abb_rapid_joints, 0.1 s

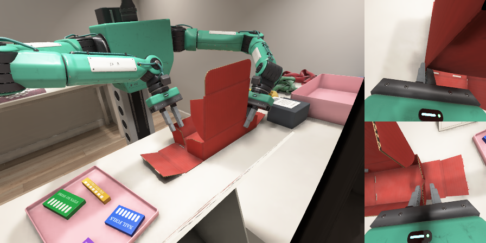R joints 96 42 -106 134 55 -79 100, 492 -133 879, 48 3 -87, -2 -100 -5, 25. L joints 81 42 -95 93 112 -54 -51, 612 99 830, -3 -60 -80, -100 4 1, 3. Torso joints 552. Base. Camera 940 -463 1184, -69 55 -46, 66 75 -9
T_ROB_R: MoveAbsJ [95.8,41.8,-105.7,133.8,55.1,-79.1,99.6], vmax, fine, tool0;
T_ROB_R: g_MoveTo 25.1;
T_ROB_L: MoveAbsJ [81.5,41.6,-94.6,93.4,111.6,-54.0,-51.3], vmax, fine, tool0;
T_ROB_L: g_MoveTo 2.5;
Set_torso [552.4];
Set_base [0.0,0.0,0.0];

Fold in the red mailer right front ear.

T_ROB_R: MoveAbsJ [95.3,37.3,-108.1,134.9,48.7,-84.4,106.1], vmax, fine, tool0;
T_ROB_R: g_MoveTo 53.9;
T_ROB_L: MoveAbsJ [81.3,41.6,-94.7,93.4,111.3,-53.6,-51.3], vmax, fine, tool0;
T_ROB_L: g_MoveTo 0.1;
Set_base [0.0,0.1,0.0];
